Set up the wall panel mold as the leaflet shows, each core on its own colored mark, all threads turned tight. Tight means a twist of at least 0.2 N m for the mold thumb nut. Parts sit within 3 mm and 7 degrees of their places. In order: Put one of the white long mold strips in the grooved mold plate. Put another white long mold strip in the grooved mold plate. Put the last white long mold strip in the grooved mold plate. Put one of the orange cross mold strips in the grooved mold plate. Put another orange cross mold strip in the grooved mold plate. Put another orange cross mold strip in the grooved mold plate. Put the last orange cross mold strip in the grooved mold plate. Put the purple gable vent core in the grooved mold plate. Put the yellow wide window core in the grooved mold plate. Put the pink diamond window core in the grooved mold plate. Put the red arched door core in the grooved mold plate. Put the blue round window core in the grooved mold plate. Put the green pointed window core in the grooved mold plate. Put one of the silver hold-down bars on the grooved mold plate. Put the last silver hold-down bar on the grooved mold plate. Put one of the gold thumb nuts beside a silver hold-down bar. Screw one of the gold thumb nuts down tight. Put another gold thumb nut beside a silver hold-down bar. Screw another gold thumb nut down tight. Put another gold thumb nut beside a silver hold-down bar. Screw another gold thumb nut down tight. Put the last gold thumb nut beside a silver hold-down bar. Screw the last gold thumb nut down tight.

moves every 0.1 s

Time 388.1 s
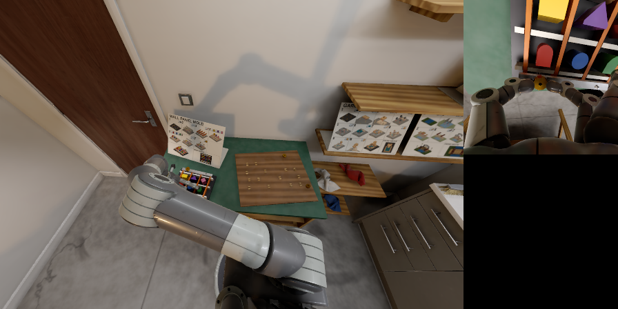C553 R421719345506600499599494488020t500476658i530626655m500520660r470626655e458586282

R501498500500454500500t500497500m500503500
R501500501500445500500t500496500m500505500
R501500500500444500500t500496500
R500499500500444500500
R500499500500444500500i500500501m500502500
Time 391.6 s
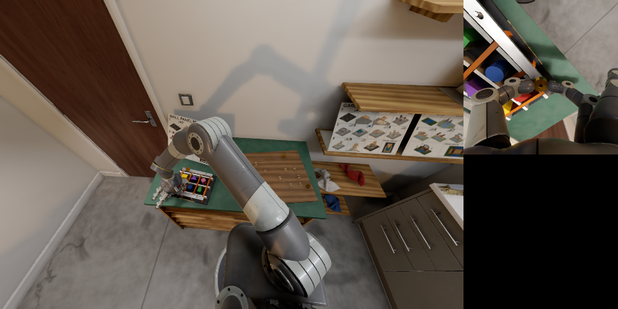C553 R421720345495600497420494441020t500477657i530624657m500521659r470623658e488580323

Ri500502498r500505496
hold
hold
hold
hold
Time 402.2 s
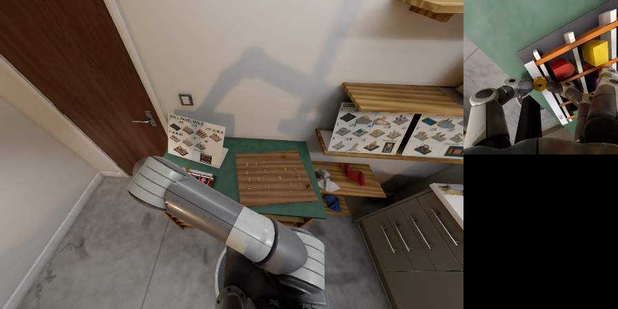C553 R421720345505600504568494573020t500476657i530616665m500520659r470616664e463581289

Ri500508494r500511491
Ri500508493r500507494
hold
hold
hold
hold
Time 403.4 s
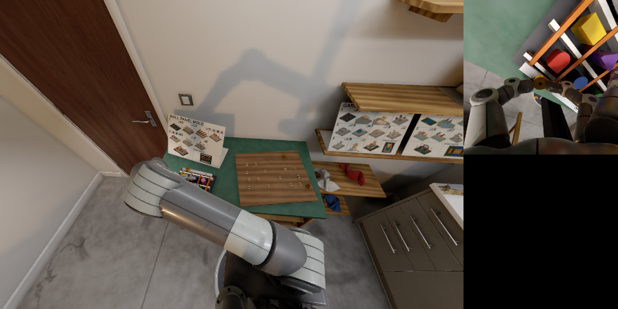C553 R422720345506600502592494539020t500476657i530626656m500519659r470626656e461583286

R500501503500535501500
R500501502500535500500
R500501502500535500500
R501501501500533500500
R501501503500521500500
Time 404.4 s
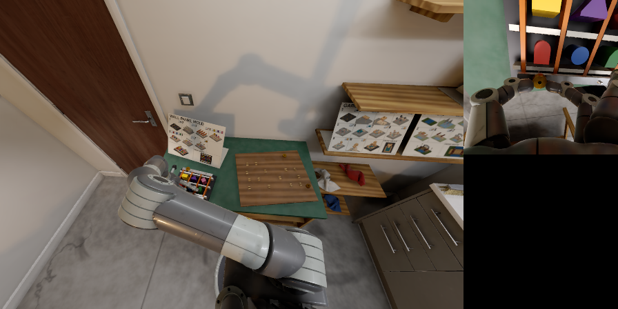C553 R422719344506600499598494483020t500475658i530626656m500519659r470626656e458587281

R502494504500468501500t500498499m500503500
R502497502500476500500t500497499m500504499
Rt500497499m500504500
R500501499500499500500
Rm500502501
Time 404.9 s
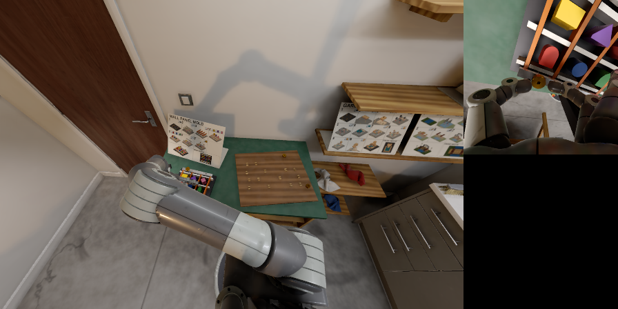C553 R422718345506600501599494511028t500472657i530626656m500523659r470626656e460584283

R500500500t500506501i500499501m500498502r500499501
R500503500m500497501
R500506500m500496501
R501506500t500499500m500495500
R502505500500499500500t500499500m500499500
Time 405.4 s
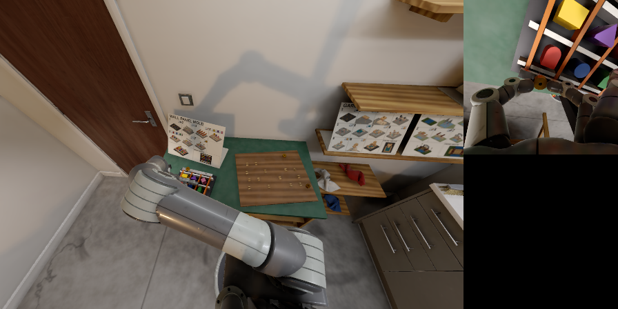C553 R421719345506600501599494511022t500475658i530625656m500520660r470625657e459585284

R502504500500500500500t500502499i500497503m500495498r500498502
R501503500499502500500i500495505m500496498r500497503
Rt500504499i500494505m500495498r500496504
Rt500504499i500496503m500494498r500496504
hold
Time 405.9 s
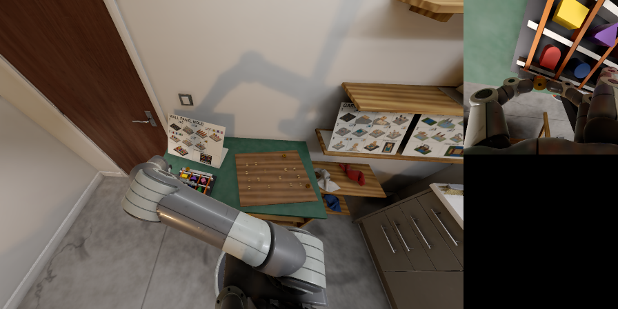C553 R421720345506600500599495510021t500475657i530616665m500520659r470620661e459585284

Rt500505498i500501499m500493497r500497502
Ri500505496m500492497r500506495
Rr500507493
Ri500505496
Ri500505496
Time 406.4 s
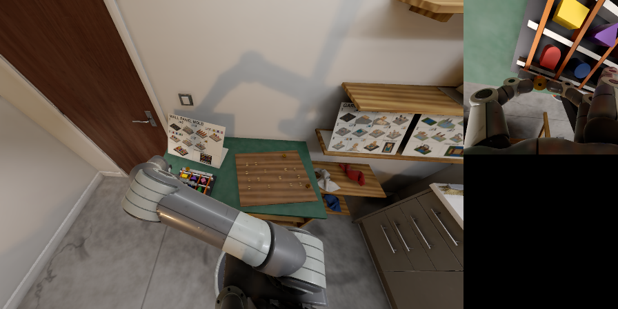C553 R421720345506600500599494510021t500475657i530617663m500520659r470625656e459585284

Ri500505496
Ri500505496r500500501
Ri500505496
hold
hold
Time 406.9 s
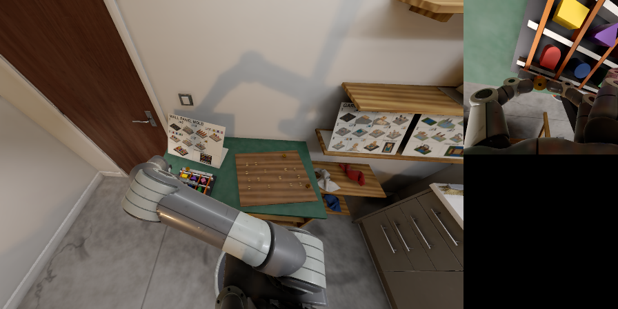C553 R421720345506600500599494510021t500475657i530623659m500520659r470625656e459585284

hold
R502502500500511500500
R502502500500522500500e494508491
R501502500500525499500
R501502501500524499500
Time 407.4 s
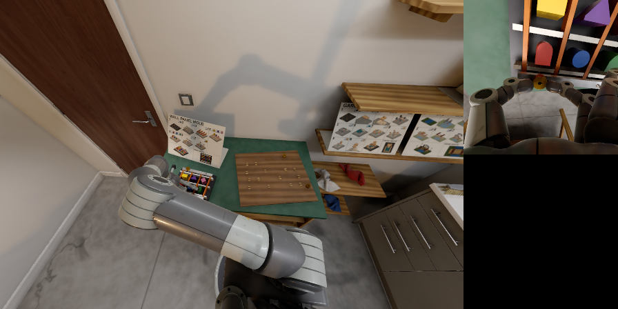C553 R421720345506600498598494480021t500475657i530622659m500519659r470625657e457587282

R502502502500515500500
hold
hold
Rt500504499i500504497m500494498r500502498
R502501501t500501500i500501499m500498500r500501499
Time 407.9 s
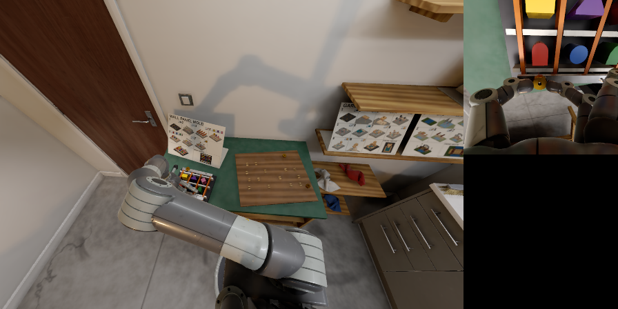C553 R421720345505600498596494472021t500475657i530624658m500519659r470625657e457588280

Rt500499500i500499501m500501500r500499500
R502500501t500498500m500502500
Rt500497500i500499501m500503500r500501499
R501498501t500496500m500504500
R501491500t500494501i500501499m500507500
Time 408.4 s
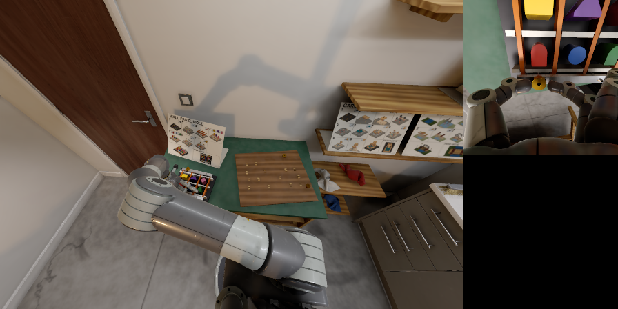C553 R422719345506600498596494472028t500471657i530623659m500523659r470622660e457588280

R503484501t500495500
R515481506t500499501i500502498m500504501
R529481513t500501500i500502498
R541487518i500503497
R547495520m500501500
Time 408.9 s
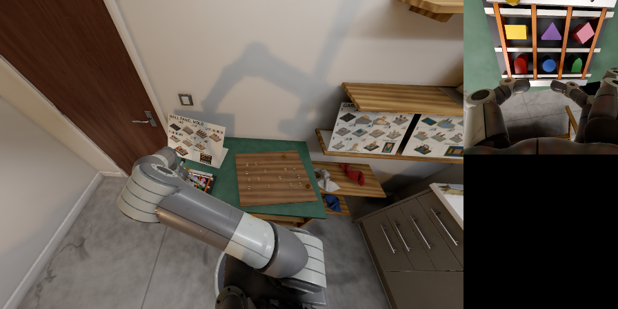C553 R436711351505600498596495472035t500469657i530622660m500528660r470623659e462578283

R549499521500495499500
R549500521500490499500i500504496r500503497
R549500520500484500500
R549500520500479500500
R549499521500475500500
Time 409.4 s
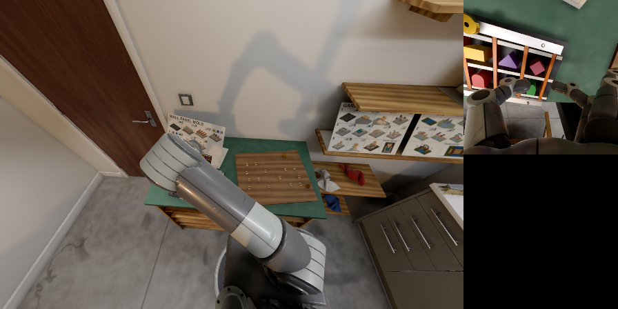C553 R463711362506600500600494501036t500469658i530622659m500529660r470623659e472570296

R549500520500473500500
R549500520500471499500
R549500520500469499500
R547499519500468500500
R545499519500468500500
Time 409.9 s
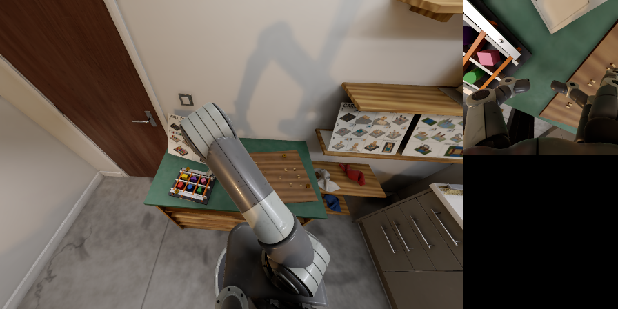C553 R489711373505600503582494557036t500469658i530622659m500529660r470622659e490562312

R544500518500468500500
R543500518500468500500
R542499518500468500500
R542499517500469500500
R542500516500469500500
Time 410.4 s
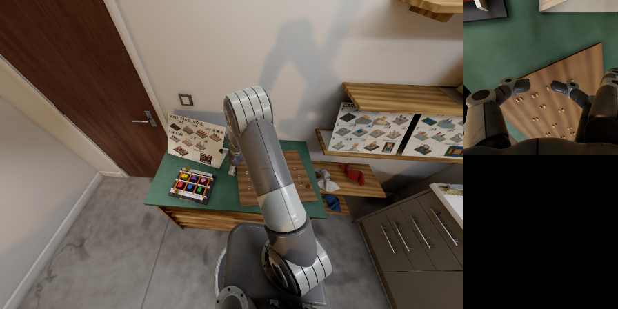C553 R513711383502600505533494594036t500469658i530622659m500529660r470622659e513559324

R542500517500468500500
R542500518500468500500
R542500518500468500500
R542500517499468500500
R543500518500468500500
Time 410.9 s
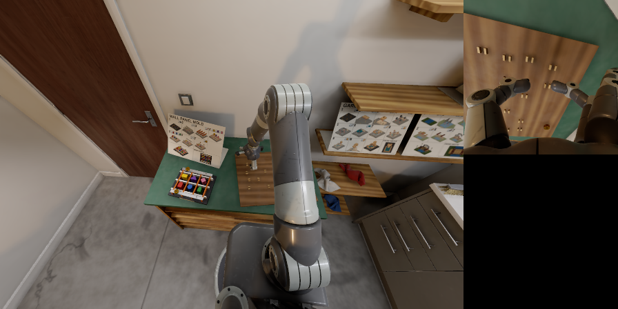C553 R536711393499600505471495596036t500469658i530622659m500529660r470622659e538560332

R545500519500468500500
R546500519500468500500
R547500520500469500500
R549500521500470500500
R549500520500471500500
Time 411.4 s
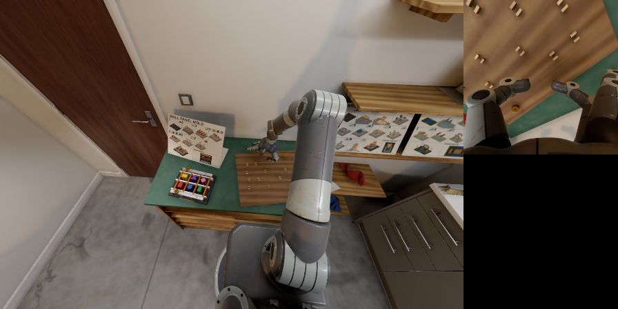C553 R562711404497600503422495562036t500469658i530622659m500529660r470622659e563567335

R549500520500473501500
R549500521500476500500
R549500521501480500500
R548502521501486500500
R547506520500493500500
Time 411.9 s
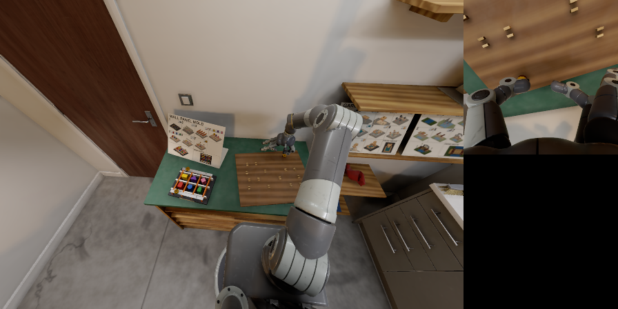C553 R589711416495600501404495529036t500469658i530622659m500529660r470622659e582580337

R539515517500497500500
R530522513
R517520507
R506515503
R500508500
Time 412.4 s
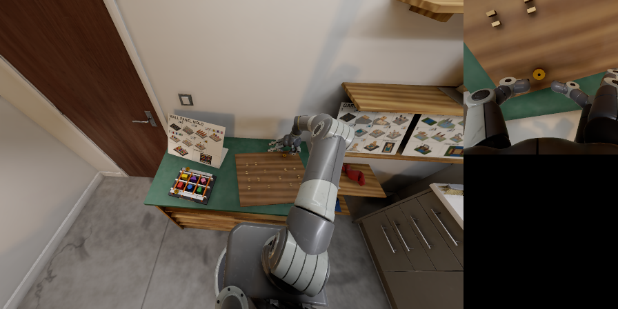C553 R600721420494600501404494527036t500469658i530622659m500529660r470622659e587595340

hold
hold
hold
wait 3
R499500500
hold
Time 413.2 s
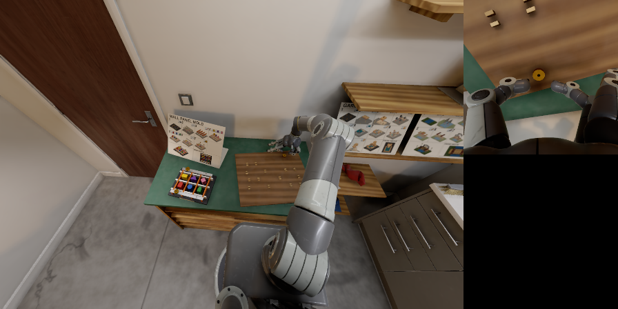C553 R600721420495600502404495527036t500469658i530622659m500529660r470622659e587595340

hold
hold
R501507499500501500500
R502514498500502500500
R502516499500502500500
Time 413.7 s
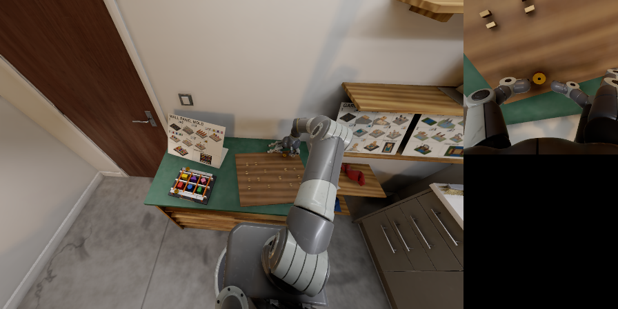C553 R601725420495600501404495529036t500469658i530622659m500529660r470622659e588597340

R501514500
R500512500
R500509500
R500507499
R500505500
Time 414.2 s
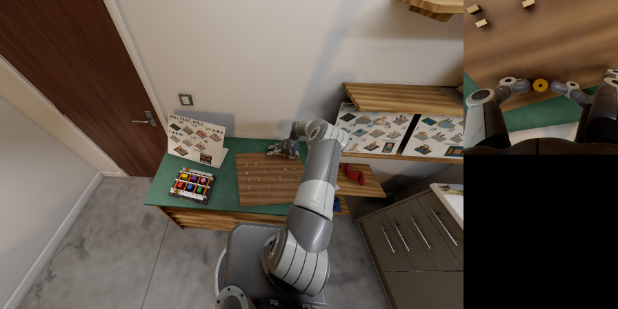C553 R601730420495600502405495530036t500469658i530622659m500529660r470622659e588602341

hold
hold
R500501500t500504501i500503497m500496500r500502498
R500502500500501500500t500505501m500495500
R499502500500500500500m500495500
R498502500500498500500t500503500i500503497m500495500
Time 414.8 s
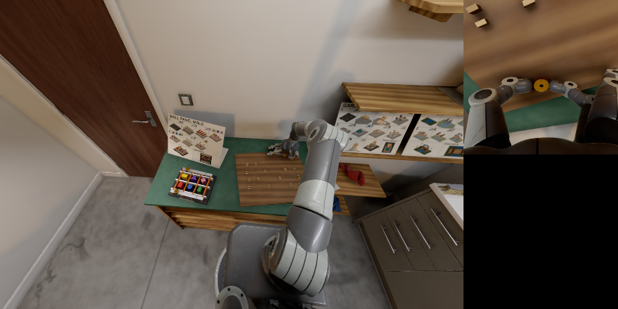C553 R601731420495600502405495530028t500473658i530621660m500525660r470622660e587602342

R499502500500500500500t500502500m500495500
Rt500502500m500495500
R499501500500501501500t500498500m500499499
Rt500503498i500502498m500492495r500501499
Rt500509496i500499501m500483491r500498502
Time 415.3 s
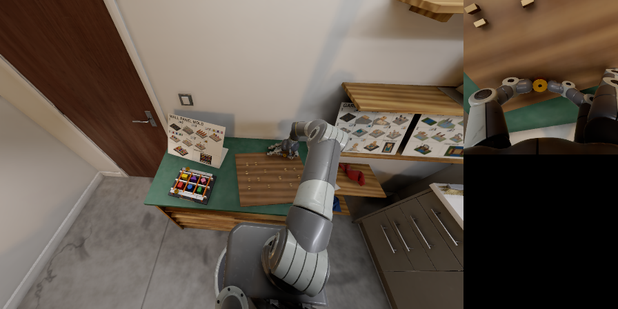C553 R601731420495600502405495530024t500474657i530620661m500521660r470621660e588602341

Rt500514494i500495504m500478488r500494505
Rt500513494i500505496m500480489r500505496
Ri500505496r500505496
Ri500507494r500505496
Ri500505495r500505496
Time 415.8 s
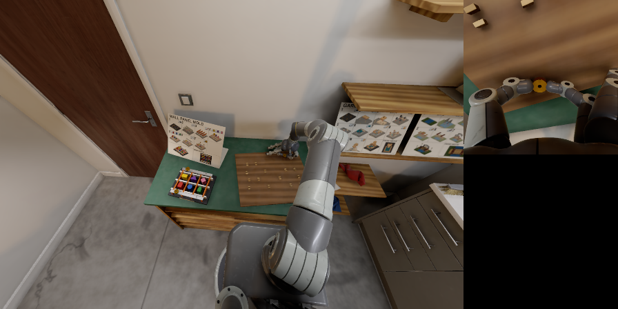C553 R601731420495600502405495530020t500475656i530623659m500519658r470623659e588602341

Ri500504496r500504496
Ri500504496
hold
hold
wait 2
R500495500
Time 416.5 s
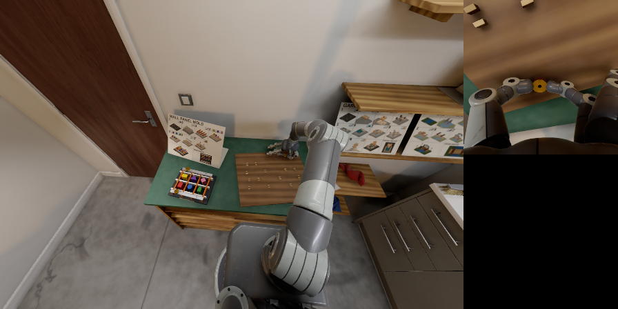C553 R601731420495600502405495530020t500475656i530625657m500519658r470627655e588602341

R500488500500499500500
R499481499
R495479497
R480480491
R464483483500499500500
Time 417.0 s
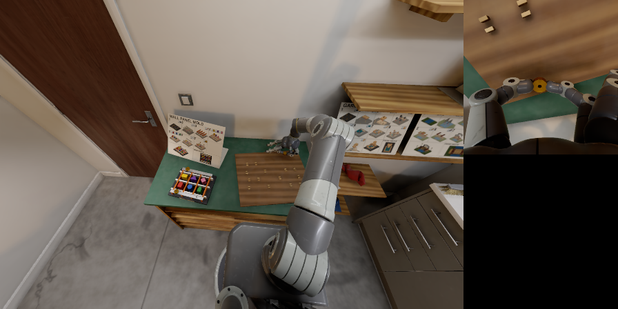C553 R596722418495600502405495530020t500475656i530625657m500519658r470627655e586592339

R457489480500491500500
R456495479499481500500
R462499482499474500500
R468499485499469500500
R471499487499467500500
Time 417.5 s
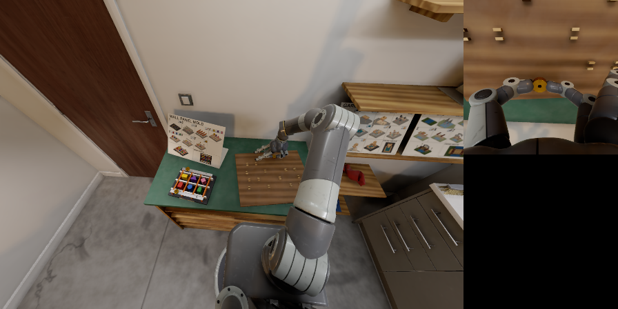C553 R575719408495600500400495492020t500475656i530625657m500519658r470627655e581580337

R473500488500467500500
R475500489500468501500
R476499489499468501500
R477499489499467500500
R476500489500467500500
